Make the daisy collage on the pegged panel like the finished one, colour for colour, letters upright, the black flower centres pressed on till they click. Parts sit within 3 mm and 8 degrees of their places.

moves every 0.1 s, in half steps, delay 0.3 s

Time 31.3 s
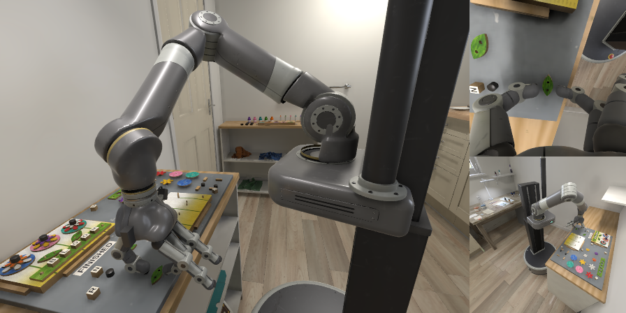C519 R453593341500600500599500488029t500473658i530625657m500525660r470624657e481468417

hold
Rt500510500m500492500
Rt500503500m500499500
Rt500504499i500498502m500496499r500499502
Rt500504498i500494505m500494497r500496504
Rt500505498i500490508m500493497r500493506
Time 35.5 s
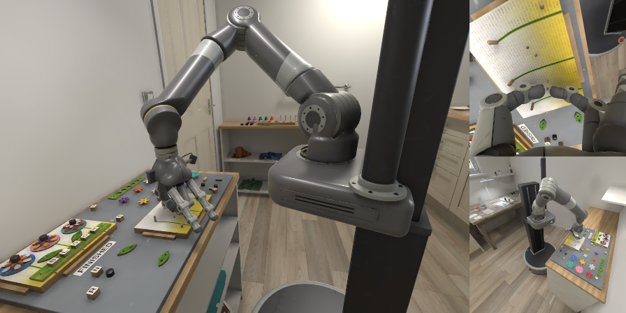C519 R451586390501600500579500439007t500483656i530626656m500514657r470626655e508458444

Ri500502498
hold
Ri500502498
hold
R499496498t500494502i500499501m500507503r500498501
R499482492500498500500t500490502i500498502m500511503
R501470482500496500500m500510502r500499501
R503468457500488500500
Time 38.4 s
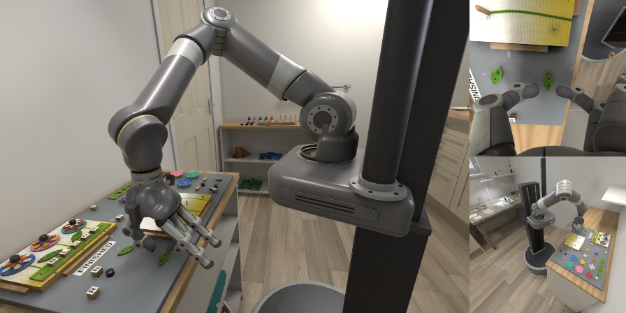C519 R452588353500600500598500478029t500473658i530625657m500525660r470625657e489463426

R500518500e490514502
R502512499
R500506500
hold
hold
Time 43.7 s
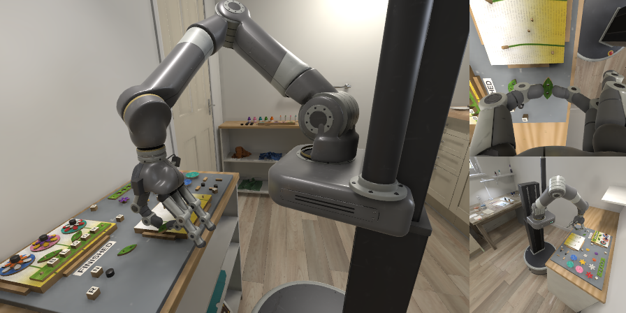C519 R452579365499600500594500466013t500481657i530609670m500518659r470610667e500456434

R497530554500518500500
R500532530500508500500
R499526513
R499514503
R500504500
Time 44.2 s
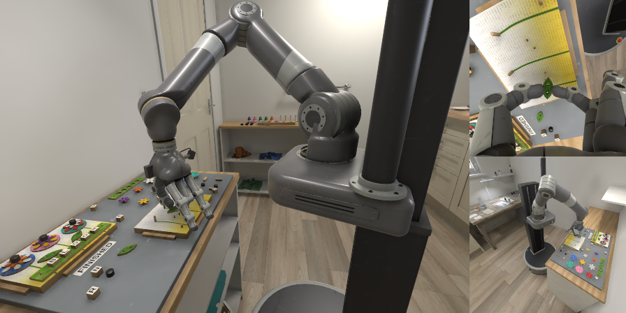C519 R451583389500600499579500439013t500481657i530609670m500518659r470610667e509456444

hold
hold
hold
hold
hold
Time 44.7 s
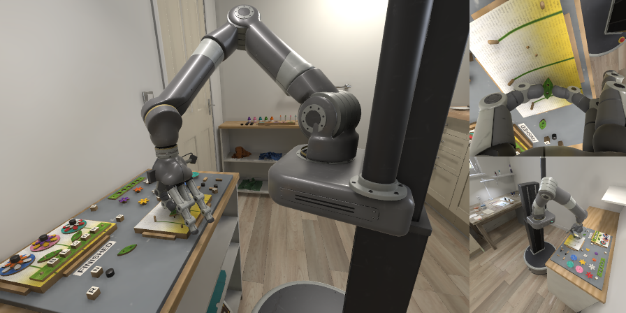C519 R451586390500600500579500439013t500481657i530609670m500518659r470610667e508457444

R500502500502500499500
R500504500504500498500
R500504500
R500504500
R501506502
R500508500
R500510500
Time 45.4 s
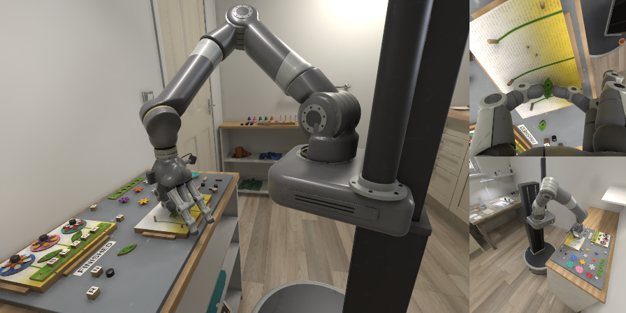C519 R451587390501600501579500439013t500481657i530609670m500518659r470610667e507457443

R500510500
hold
hold
Rt500503498i500501499m500495498r500504497
Rt500501499m500498499r500501499
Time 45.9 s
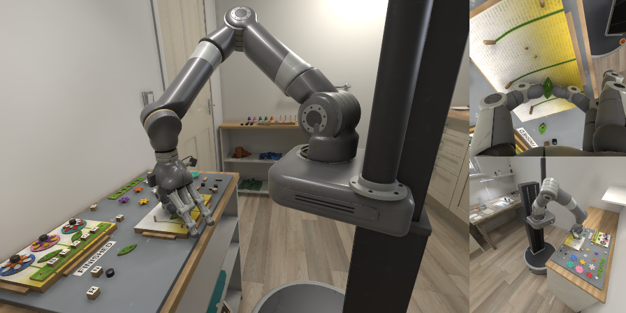C519 R451589390501600501579500439013t500481657i530609670m500518659r470610667e506458443

Rt500499500i500501500m500501500r500499501
Rt500498500m500502500
Rt500496500i500499501m500504500
Rt500493500i500503497m500506500r500504497
Ri500506495m500505501r500509494
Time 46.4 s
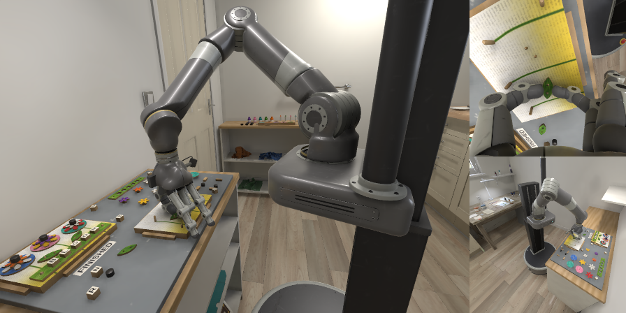C519 R451589390501600501579500439015t500480657i530611669m500518659r470611667e505458443

Ri500509493r500511492
Ri500511491m500502501r500508494
Ri500509493r500504496
Ri500506495r500503497
Rt500499501
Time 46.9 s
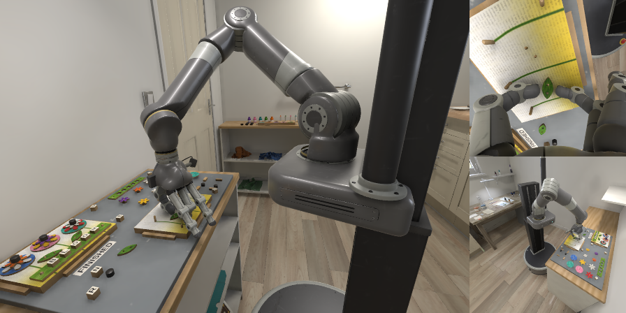C519 R451589390501600501579500439027t500474657i530616664m500524660r470621660e505458443

hold
Ri500503497
R500496500
R499480498
R495462493e516486497
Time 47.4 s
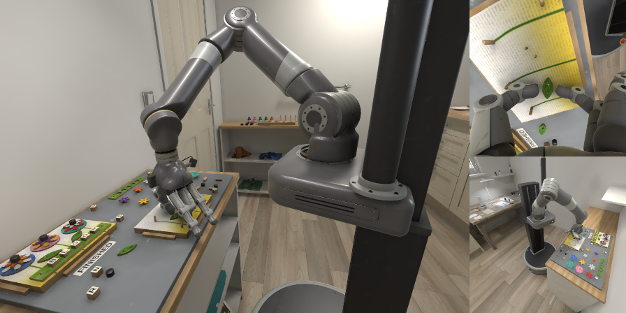C519 R451589390501600501579500439029t500473658i530622660m500525660r470624657e505458443

R477454473500502500500e502492488
R459458450499506498500e476502475
R440474428497508497500e446518465
R430490415496510495500e427534457
R431504416496510495500
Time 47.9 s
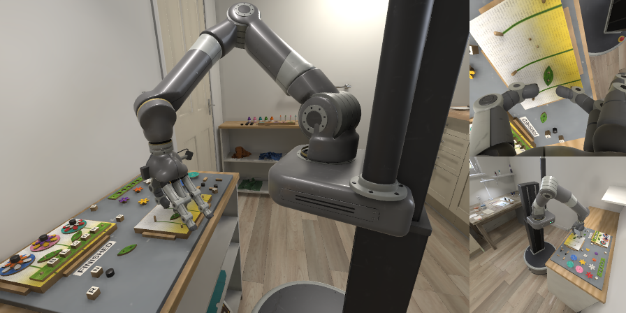C519 R448581386501600501579500438029t500472658i530622659m500525660r470624657e507456442

R437512425495508498500
R454522444
R468532462498504501500
R482534479
R493528494
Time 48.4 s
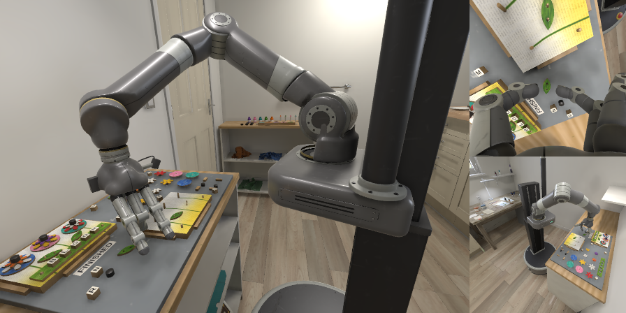C519 R430581365504600497573495432029t500472658i530622659m500525660r470624657e490465431

R500516500
hold
hold
hold
R501500502
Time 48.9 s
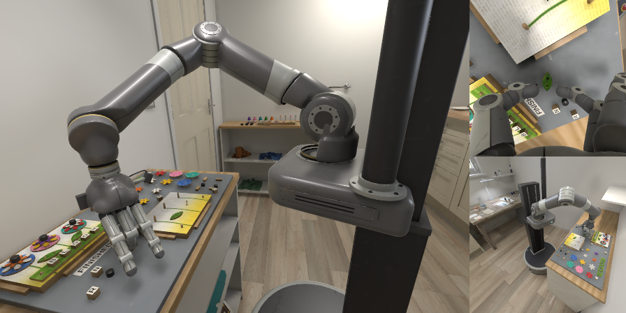C519 R427587361504600497572495431029t500472658i530622659m500525660r470624657e483471426

hold
hold
R501508502
R501518502500498500500
R500524500
R500524500e492518506
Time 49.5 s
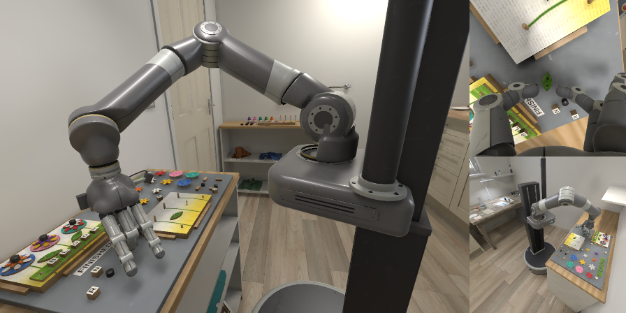C519 R427588361504600497572495431029t500472658i530622659m500525660r470624657e483471427

R500518500
R500512500
hold
hold
hold
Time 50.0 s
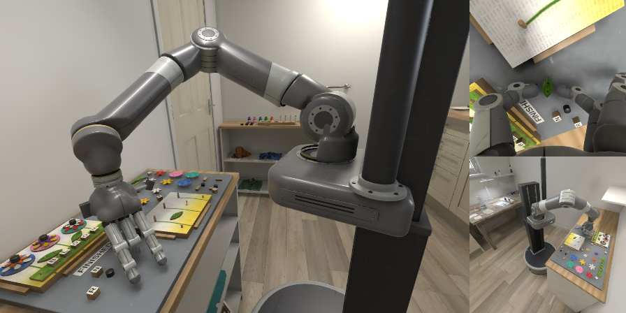C519 R427593361504600497573495432029t500472658i530622659m500525660r470624657e481474427

Rt500509500i500502498m500492500
Rt500501500m500499500
Rt500502499i500501499m500496498r500497502
Rt500503498i500497502m500494497r500493506
Rt500505498i500493505m500493497r500492506
Ri500493506r500492506
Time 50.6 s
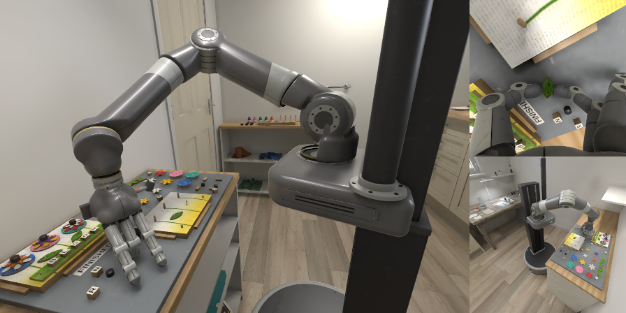C519 R427594361504600497573495432021t500477658i530622660m500521660r470624657e481474427

Rt500501501i500510491m500500502r500506495
Rt500499501i500513490r500508494
Rt500501500i500507495m500498500r500503498
Rt500504498i500492506m500493497r500492506
Rt500503501i500502498m500498501r500502498
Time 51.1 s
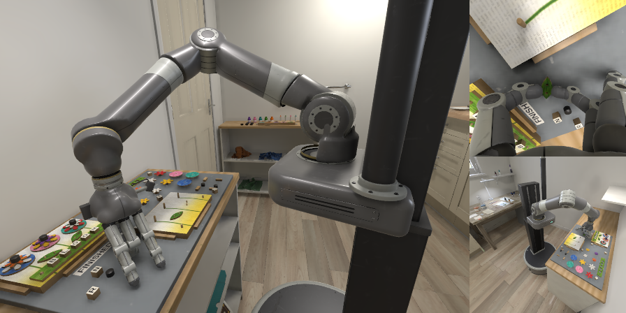C519 R427594361504600497573495432014t500479657i530614666m500516658r470617663e481474427

Rt500501500i500504496m500499500r500505496
Rt500503499i500507494m500496498r500502498
Rt500504498i500499500m500493496r500492506
Ri500495504r500492506
Rt500505498i500494504m500492496r500492506
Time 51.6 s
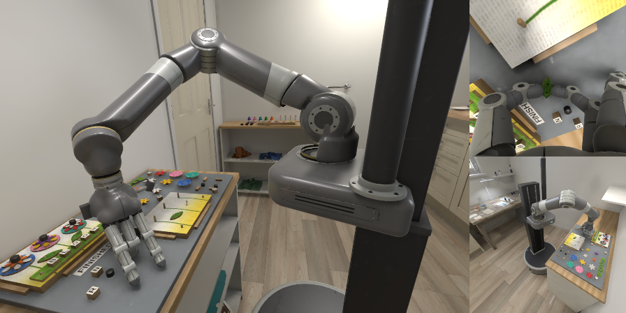C519 R427593361504600497573495432013t500480658i530618663m500516660r470622659e481474427

Ri500496503r500492505
Ri500498502r500492505
Rr500492505
Ri500498501r500492505
Ri500496502r500492505
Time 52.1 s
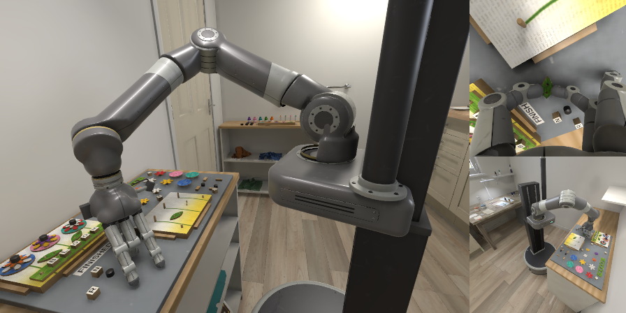C519 R427593361504600497573495432013t500480658i530610669m500516660r470612666e481474427

Ri500495503r500492505
R499502503501500502500i500494504r500492505
R499504503i500493504r500492505
Ri500495503r500492504
hold
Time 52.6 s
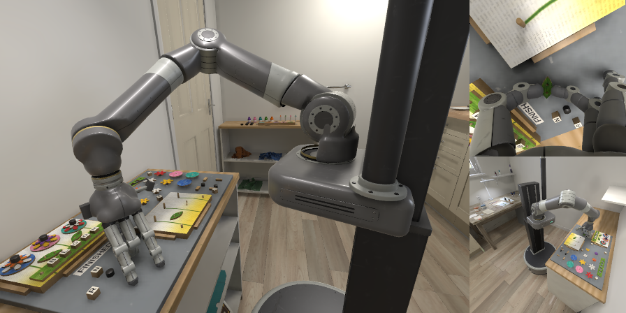C519 R427593361505600496573494432013t500480658i530607670m500516660r470606671e481475428

hold
Ri500505497r500505497
hold
Ri500505496r500505497
Ri500505496r500505497
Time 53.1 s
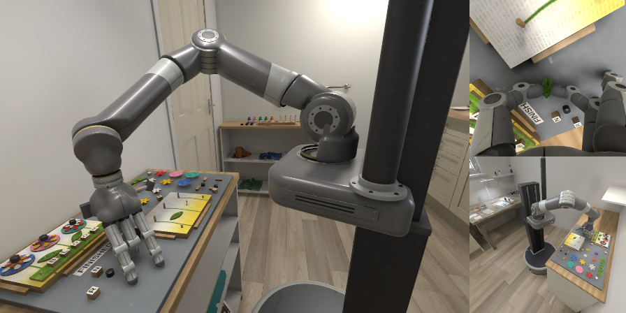C519 R427593361505600495573493432013t500480658i530606671m500516660r470604672e481475428

Ri500505496r500505496
Ri500505496r500505496
Ri500505496r500505496
hold
hold
